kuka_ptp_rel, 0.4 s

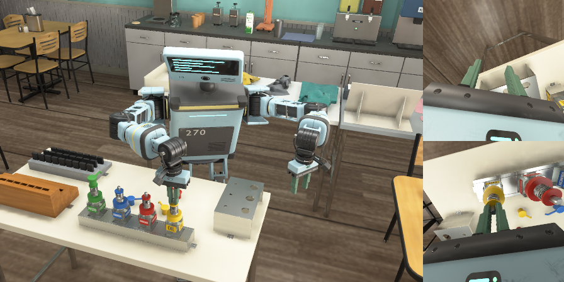R joints 127 24 -95 66 100 -94 65, 616 -178 199, 1 1 -100, -39 -92 -1, 11. L joints 129 37 -95 70 -81 97 -120, 604 290 212, 0 0 -100, 45 -89 0, 48. Torso joints 425. Base. Camera 1702 -206 1049, -86 13 -49, 13 99 3

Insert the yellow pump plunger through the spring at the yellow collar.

R: PTP_REL {A1 0.88, A2 -0.11, A3 0.57, A4 -0.22, A5 0.31, A6 -1.16, A7 0.03}
R: GRIP(7.2)
L: PTP_REL {A1 0.07, A2 0.29, A3 0.03, A4 0.50, A5 0.02, A6 -0.01, A7 0.22}
